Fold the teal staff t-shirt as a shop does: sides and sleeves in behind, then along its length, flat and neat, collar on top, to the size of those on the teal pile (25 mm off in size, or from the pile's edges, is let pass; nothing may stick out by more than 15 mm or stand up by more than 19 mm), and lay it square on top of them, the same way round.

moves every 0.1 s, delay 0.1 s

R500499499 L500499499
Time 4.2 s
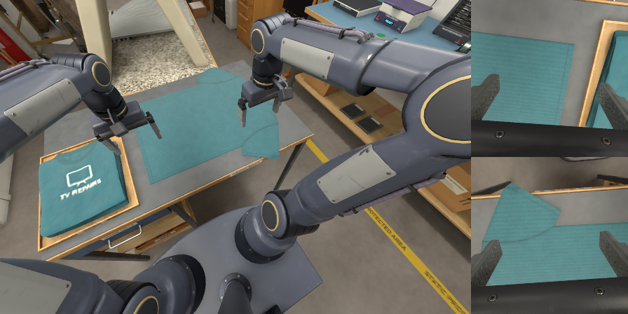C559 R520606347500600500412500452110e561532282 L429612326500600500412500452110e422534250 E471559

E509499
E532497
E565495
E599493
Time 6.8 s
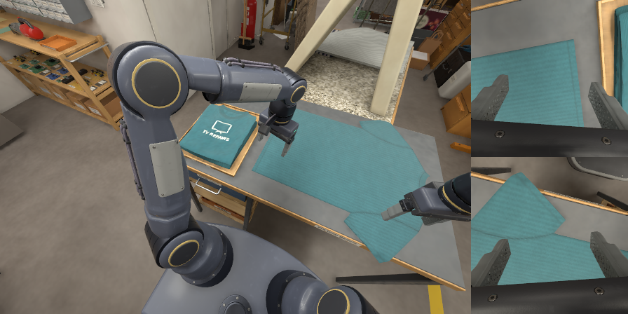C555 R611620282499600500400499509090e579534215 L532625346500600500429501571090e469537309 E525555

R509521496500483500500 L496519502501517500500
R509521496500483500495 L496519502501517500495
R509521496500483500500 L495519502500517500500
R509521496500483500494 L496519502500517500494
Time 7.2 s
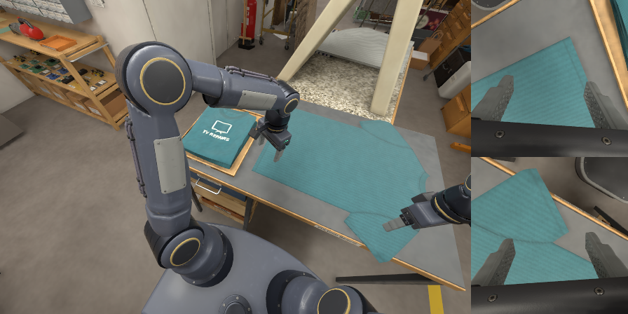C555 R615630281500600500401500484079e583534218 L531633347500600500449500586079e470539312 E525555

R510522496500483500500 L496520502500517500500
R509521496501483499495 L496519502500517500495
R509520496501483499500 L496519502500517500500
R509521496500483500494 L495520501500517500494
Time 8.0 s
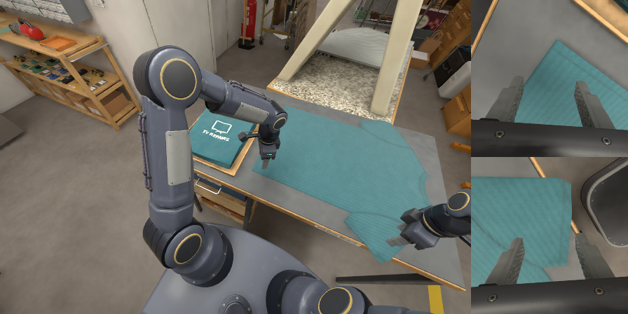C555 R623649278500600500422500438057e592538227 L528651349500600500497500600057e471545320 E525555

R510522496500483500500 L496520502500517500500
R509520496500483500496 L496518502500516500496
R508519496501484499500 L496518501500516500500
R507517497501486499497 L496516501501514500497
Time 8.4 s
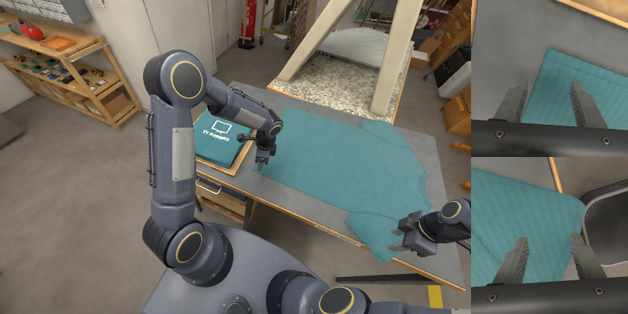C555 R628658276499600500441499420047e599541231 L526659350500600499523501597047e472549325 E525555

R506515497500488500500 L496513501501512500500
R505512498500490500500 L497511502500510500500
R504508498500493500500 L498508501500507500500
R503506498500495499500 L498506500500505499500
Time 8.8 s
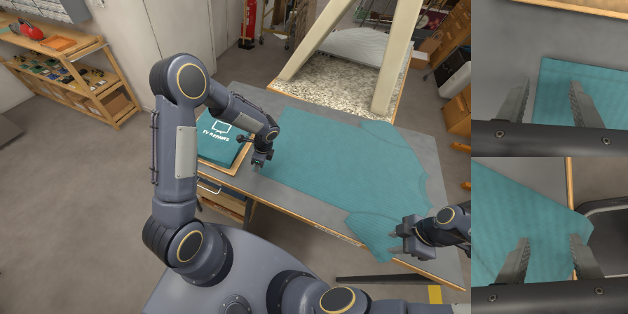C555 R630665275499600500455500411044e604545233 L525665351499600500539501592044e473552329 E525555

R501503499 L499502499500503499500
R499501499500499500497 L499500499500501500497
R499499499500500500497 L499499500500500500497
L499500500500500500497
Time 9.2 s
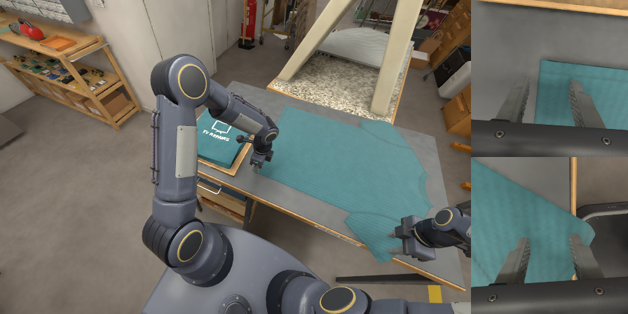C555 R631666275500600500458500409044e606546234 L525666351500600500542500591044e473553330 E525555

L499500500500500500497
R499499500 L499499499
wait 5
R499499499
R499498499 L499499499
hold
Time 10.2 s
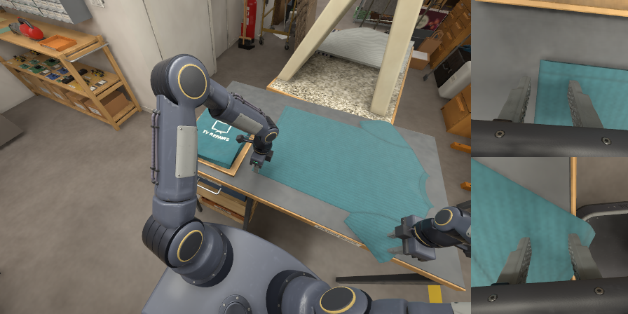C555 R631666275500600500458500409041e605546234 L525666351500600500542500591041e473553330 E525555

R499499499
hold
E498500
E482499
E453497
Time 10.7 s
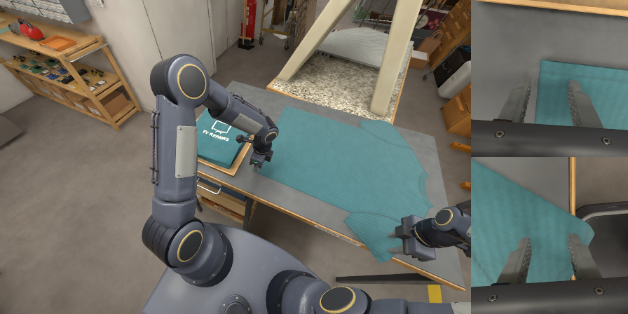C555 R631666276500600500458500409041e605546234 L524666351500600500542500591041e473552330 E525555

E419494
E393492
E383491
E392492
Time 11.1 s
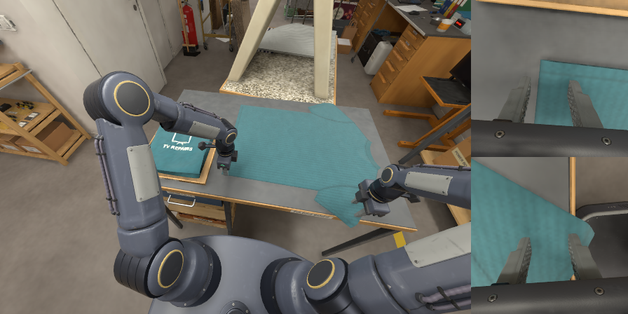C554 R609666316500600500491500400041e598546268 L483666352500600500509500600041e442553314 E505554

E418494
hold
hold
hold
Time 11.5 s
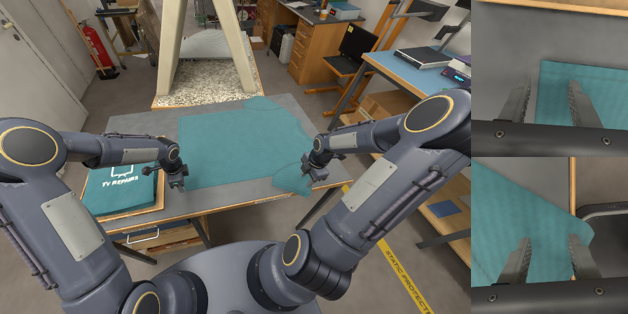C552 R574667346500600500524500403041e580546298 L444667339500600500476500597041e417553290 E486552

hold
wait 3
R499500499 L499501499
R499502498 L499502499501500500500
R499504497 L499504499
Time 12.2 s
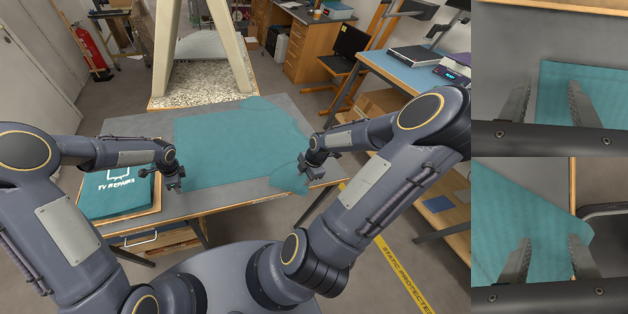C552 R573667347500600500525500403041e579547299 L443667338500600500475500597041e416554289 E485552

R499505497 L499505499
R499505498 L499506499501500500500
R498505498 L499506500
R498506497 L499506500501500501500
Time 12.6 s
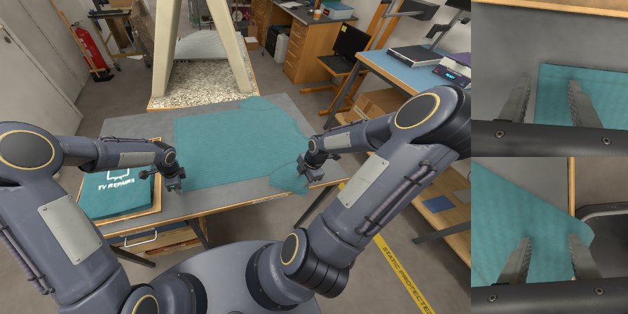C552 R573669347500600500525500403041e579547301 L442669338500600501474499597041e416554289 E485552

R498506497 L499506500
R499505497 L499505499501500500500
R499505497 L499505500
R499504498 L499505499501500500500
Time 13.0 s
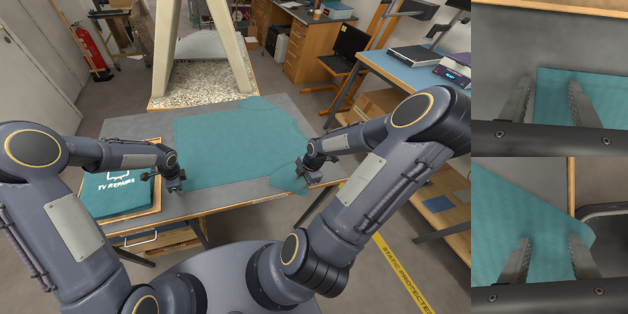C552 R572672346500600500526500403041e580548302 L442672338499600502475498597041e417555291 E485552

R499503498 L499504500
hold
L499503499500500500500
hold
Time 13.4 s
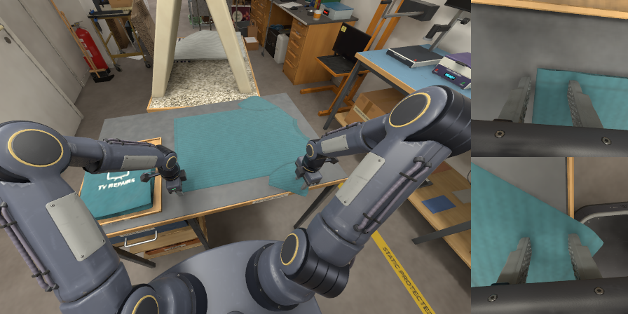C552 R572673346500600500525500403041e580549303 L442673339499600503475497597041e417556292 E485552

hold
R499502499500500500495 L499503500499500500497
R499502500500500500490 L499503501499500500493
R498502501499500501490 L499503501
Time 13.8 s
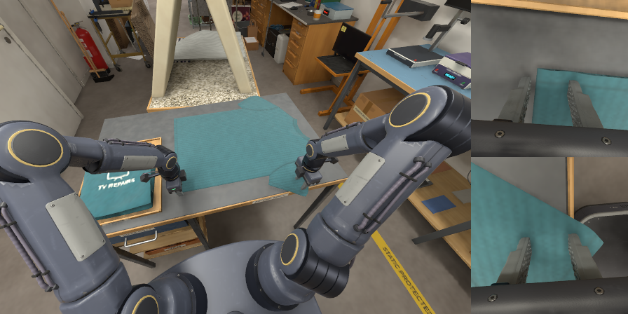C552 R572673346500600500525500403041e579549304 L442673339499600504475496597041e417556292 E485552

R498502502 L499503501499500500489
R499502501500500500497 L499503500
R499502501500500500492 L499503499498500499494
R499502501 L499503500
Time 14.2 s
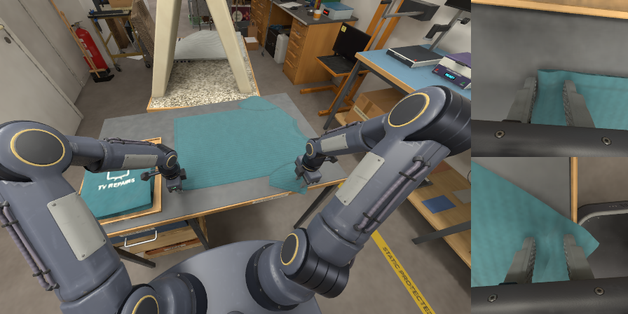C552 R571673347500600500525500403031e580549304 L442673340499600504475496597030e417556292 E485552

R499502501500500500497 L499503500499500500497
R499502501 L499503500499500500500
R499502501500500500496 L499503500499500500496
R499502502 L499503501
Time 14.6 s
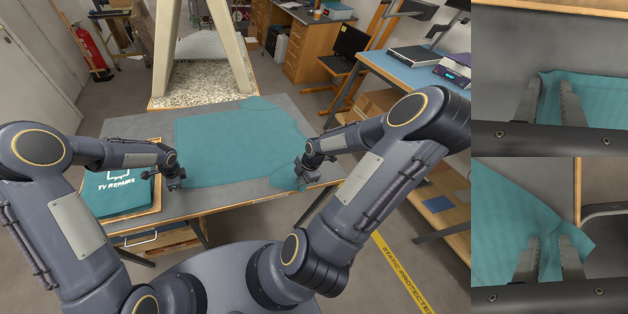C552 R571673348500600500525500403021e580549305 L441673341499600503475497597021e417557293 E485552

R499502502500500500496 L499503500499500500496
R499502502 L499503501
R499502502500500500493 L499503501498500499494
R499502503500500500494 L498503502498500499494
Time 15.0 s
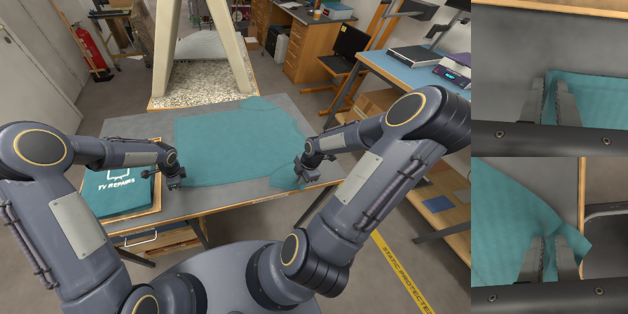C552 R571673349500600500525500403013e579550305 L441673342499600502475498597013e417557293 E485552

R499502502500500500495 L498503502
R499502502
R499502502 L499503501
hold
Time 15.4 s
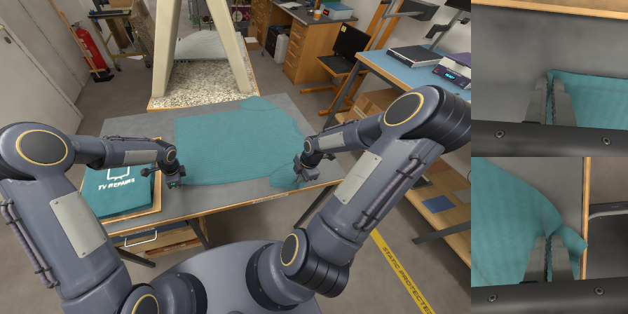C552 R571673350500600500525500403005e579550306 L441673343500600500475500597006e416558294 E485552

hold
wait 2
R499496500 L499499500
R499491500 L499495500
R499487500 L499493499
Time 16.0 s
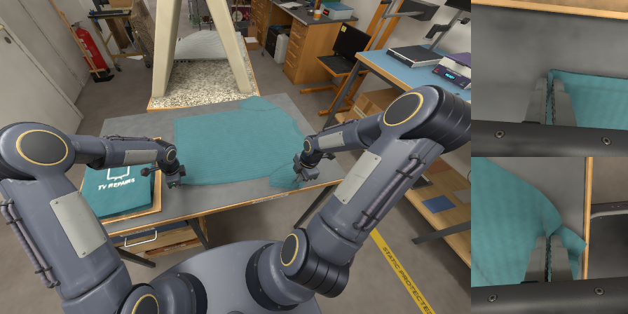C552 R570672350500600500525500403003e579550306 L441672343500600500475500597006e416558294 E485552

R500484500 L500492499
R499481502 L500491500499500500500
R499479504 L500490502
R498478507 L499489503
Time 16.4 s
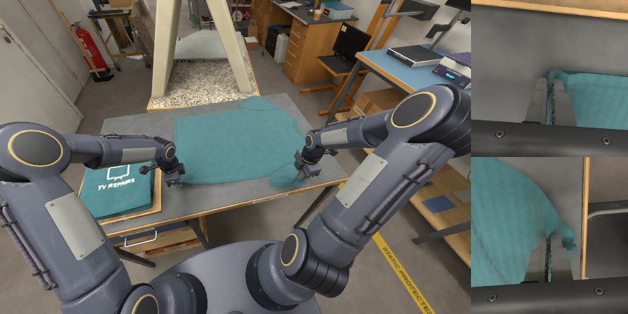C552 R570666351500600500525500403003e579547301 L441669344500600500475500597006e416557292 E485552

R497476509501499500500 L499489504
R497476512 L498489504499500499500
R496477514501500501500 L498489505
R496479517 L497490507498500500500
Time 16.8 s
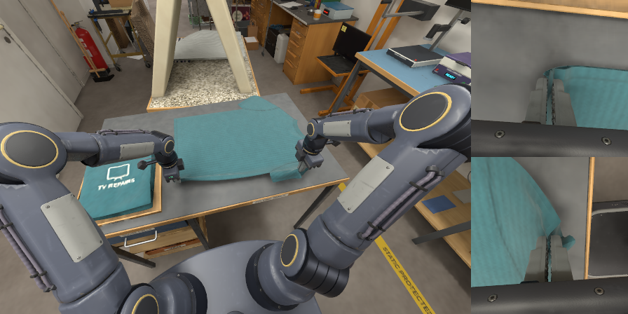C552 R569656355500600501526501403003e577544297 L440665345501600499475501597006e415556291 E485552

R496480518501500500500 L498490508498500500500
R495481520 L498491509
R494483521501500500500 L497492509499500499500
R494484523 L497493509498500499500
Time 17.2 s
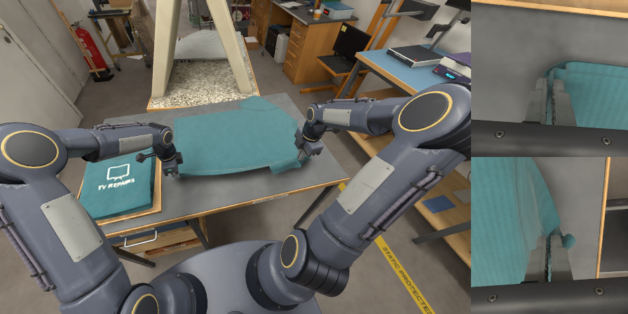C552 R568647363499600502526502403003e576544298 L439661349501600497475504597006e415557292 E485552

R494486525502500500500 L497493510498500500500
R494487526 L497494511498500500500
R494489526502500500500 L497495511498500499500
R493491528502500501500 L496496512498500499500
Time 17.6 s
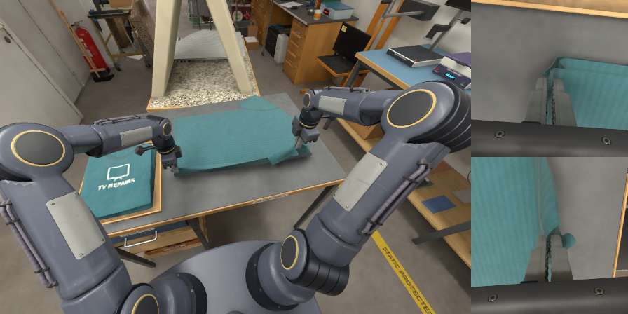C552 R565641374499600503526503403003e575547303 L438658354502600493475507596006e415559294 E485552

R493494528 L496497512498500500500
R493496529502500500500 L497497513498500500500
R493497528 L497498513498500499500
R494499527502500500500 L497499511498500499500
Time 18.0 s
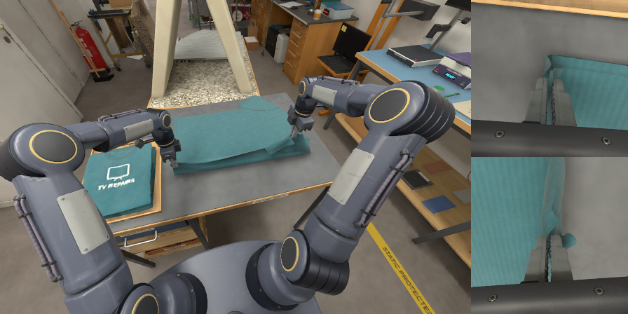C552 R562639387498600505526505403003e574551311 L437657359502599490475510596006e416563298 E485552

R494501524 L497500510
R495502521 L498500509499500500500
R496502517501500500500 L498501507
R497501512 L498501505499500500500
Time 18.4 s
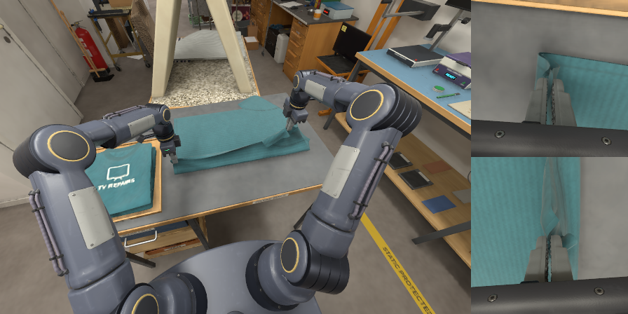C552 R560639398498600506526507404003e572557319 L436657364503599488475513596006e417567301 E485552

R497501508 L498500503
R498500504501500500500 L499500501
hold
hold
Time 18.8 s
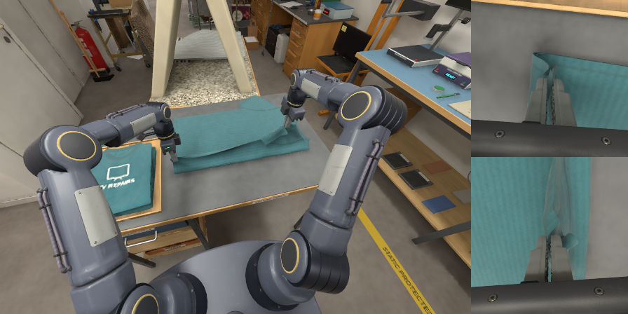C552 R559640402498600507526508404003e570560322 L435657366503599486475514596006e418569303 E485552

hold
hold
hold
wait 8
R499500502 L499499500
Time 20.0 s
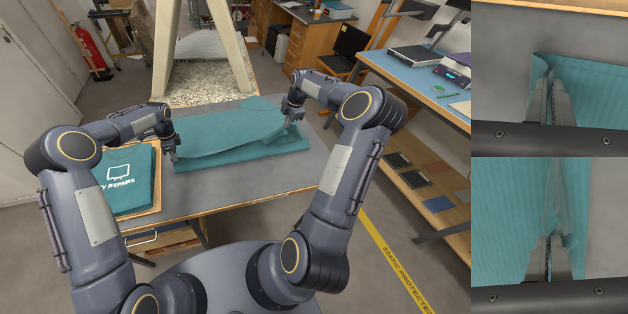C552 R559640402498600508526508404003e570560322 L435657366503599487475514596006e418569303 E485552

R498501505 L499500502499500499500
R497503509501500500500 L499501504
R497504512 L498502505499500500500
R496506515501500501500 L498502506499500500500
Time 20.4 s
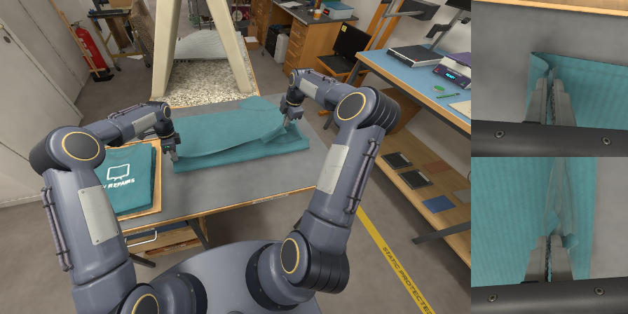C552 R558641405498600508525508404003e570562324 L435658368504599485475515596006e418570304 E485552

R496508517 L498503507
R495509518501500500500 L498504507499500500500
R495510517502500500500 L497504507498500500500
R495511516 L498505506
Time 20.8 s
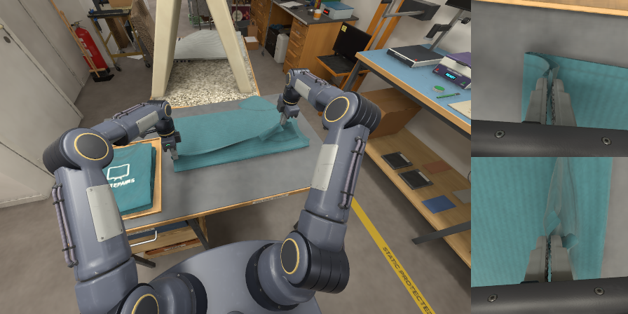C552 R556645413497600509525509404003e567568330 L434659371504599484475517595006e419574307 E485552

R496511515 L498505506499500499500
R496512514 L498505505
R497514513501500500500 L498507505499500500500
R497515511 L498507505
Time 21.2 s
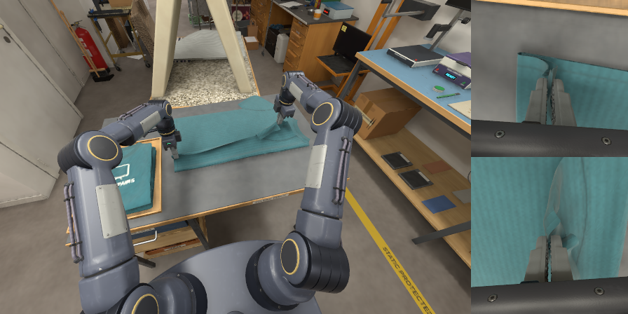C552 R555651420497599510525510404003e564576336 L434662374505598482475519595006e420579310 E485552

R498515510502500500500 L499507504499500500500
R497515509 L499506503
R498516508 L499507502
R498517506 L498507502
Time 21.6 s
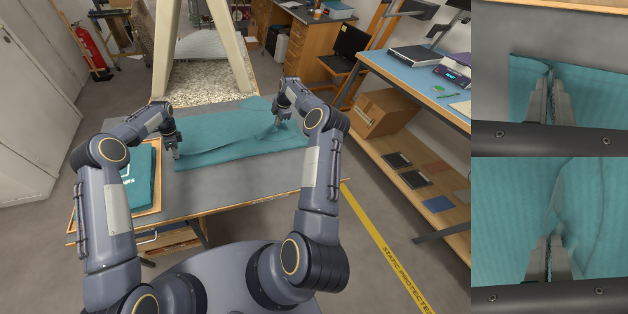C552 R554658424497599511525512404003e562583340 L433665376505598480475520595006e422584313 E485552

R499516505 L498508502
R499515503 L499507501500500499500
R499513501 L500505500
R499509500 L500504499
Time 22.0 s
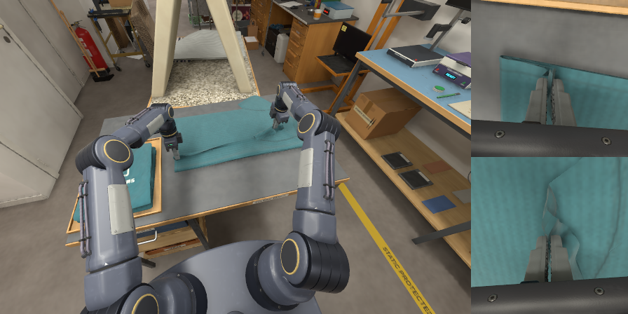C552 R553665427497599511525512404003e560590343 L433668377506598480475521595006e422587314 E485552

R499506500 L499503499
L499501499
hold
R500499498
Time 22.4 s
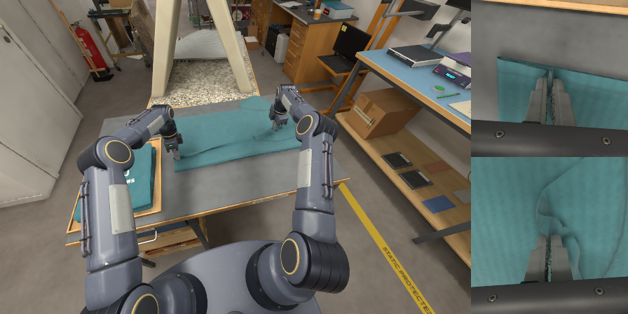C552 R553668427497599512525512404003e560592343 L433670378506598480475520595006e422588314 E485552

hold
hold
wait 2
R499498501501500500510 L499499501501500501504
R498498503503500501514 L499499503503500501512
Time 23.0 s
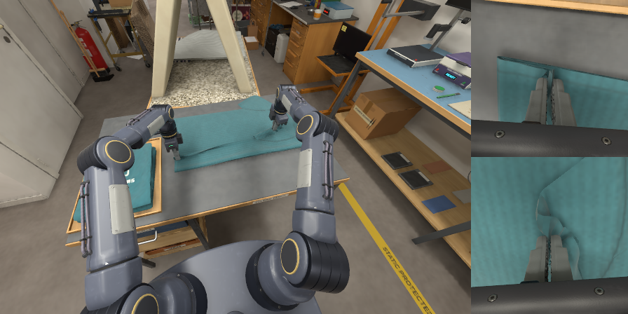C552 R553668427497599512525512404003e560592343 L433669378506598480475520595006e422588314 E485552

R497499504504500501500 L499499504504500501500
R498499503503500501522 L498499503504500501520
R498499503503500501500 L498499503504500501500
R499499503503500501509 L498499504504500501513
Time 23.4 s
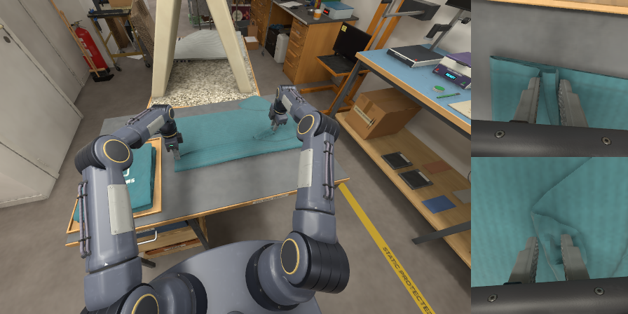C552 R553668429496599516525517405025e560592343 L432669380504599486475515596025e422587314 E485552

R499499504504500501500 L498498504504500501500
R498499504504500501508 L499499504505500501508
R498499503503500501500 L499499503505500501500
R498498503503500500500 L498498503504500501500
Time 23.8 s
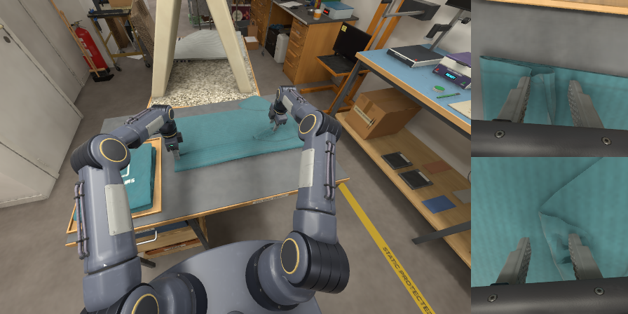C552 R552668432494598521525522406042e561591343 L432669382502600492475508596042e422585313 E485552

R499495503 L498494503503500501500
R499489502502500500500 L499490503
R499485502 L499486503502500500500
R498482502501500501500 L499483503502500500500
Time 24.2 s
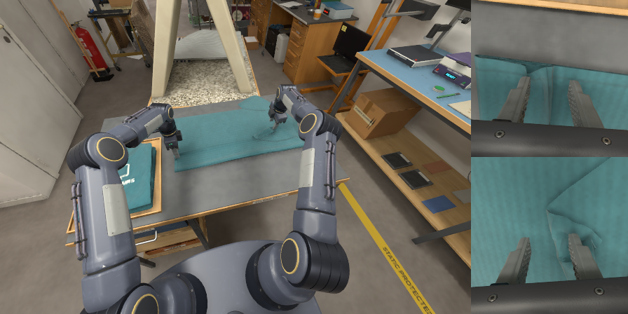C552 R552665433494597524525525406042e561590343 L431667384501600496475504597042e422583312 E485552

R498481503501500501500 L499482503502500501500
R498481503502500500500 L499483503502500501500
R498484502 L498485502502500500500
R500487501501500500500 L499488501502500500500
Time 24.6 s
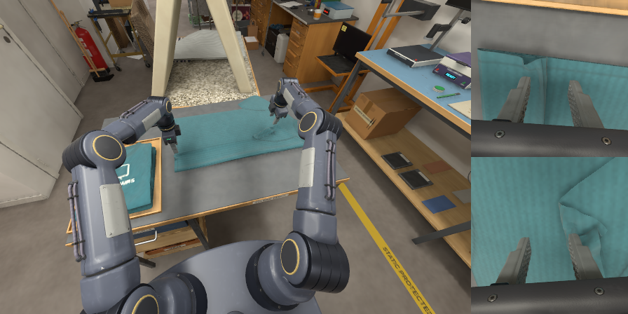C552 R551657435493596526525527407042e560588342 L431659386500600499475501597042e422580311 E485552

R503493496 L500493498
R507497490499500500500 L502497494
R514499483497500499500 L504498489
R518499477496500499500 L506498486
